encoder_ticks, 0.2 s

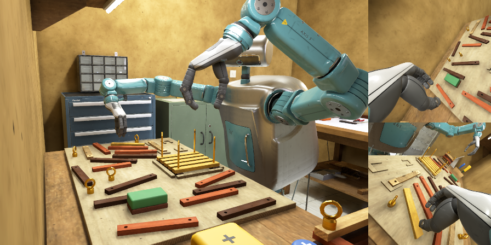R joints 120 34 -109 50 143 -87 -90, 629 -243 77, 0 0 -100, -22 98 0, 34, tips 15 22 125, 22 71 126, 4 71 125. L joints 145 73 -88 90 98 -90 7, 532 424 277, 0 0 -100, -97 24 0, 36, tips 15 -21 124, 21 -72 125, 4 -72 125. Torso joints 134. Base. Camera 788 960 338, -35 -92 -18, -93 36 1
3415,2431,803,2621,3675,1063,1024,34,15,22,125,22,71,126,4,71,125,3696,2878,1043,3077,3164,1023,2123,36,15,-21,124,21,-72,125,4,-72,125,134,0,0,2048

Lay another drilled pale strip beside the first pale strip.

3432,2472,798,2702,3652,1199,1198,34,15,22,125,22,71,126,4,71,126,3696,2877,1043,3078,3164,1023,2124,36,15,-21,124,21,-72,125,4,-72,125,134,0,0,2048
